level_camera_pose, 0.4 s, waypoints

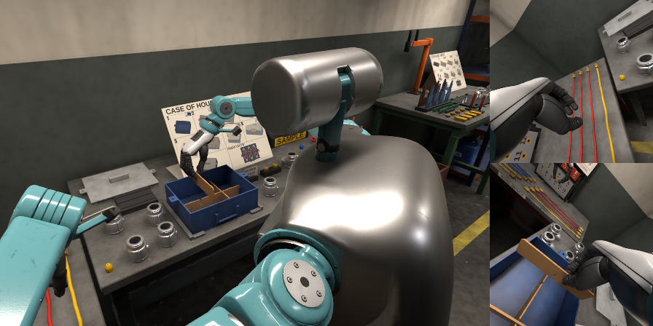R -155 470 823, -3 100 -4, -84 -5 -55, 0, tips 15 41 124, 21 53 126, 4 54 125. L -333 430 361, 0 100 0, 90 0 -44, 15, tips 15 -31 124, 21 -62 125, 4 -62 125. Base. Camera 1463, 0 47 88, 100 0 0
R461618456497600496416495445000t500500500i500500500m500500500 L417607340500600500590500456015t500500500i500500500m500500500 B500500500

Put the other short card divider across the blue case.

R461623456496600496416494445000t502516494i500489496m500495498 L417607340500600500590500456016i500501500m500501500
